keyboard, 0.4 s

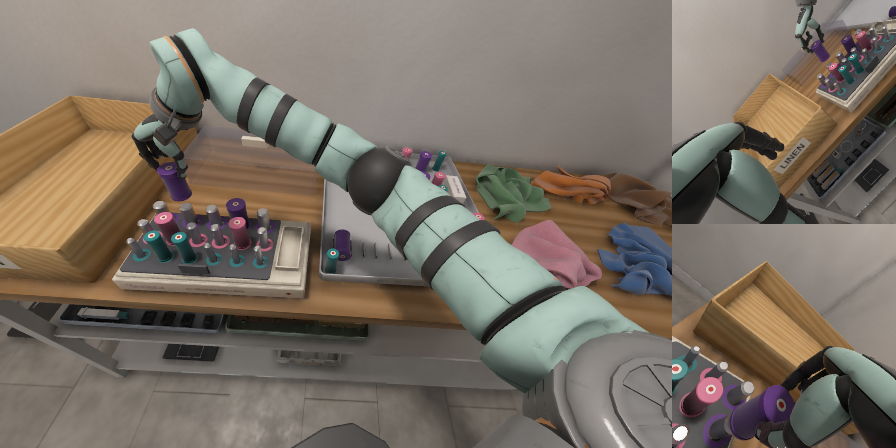R -271 309 390, 1 100 1, -96 1 26, 20, tips 13 17 104, 13 61 105, 5 37 53. L -536 204 24, 0 100 0, -6 0 -100, 81, tips 13 10 103, 18 -89 104, 3 -90 105. Base. Head -27 37. Camera 1298, 7 73 68, 100 -10 0

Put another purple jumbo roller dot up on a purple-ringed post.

R> a3 f3 s1 x15
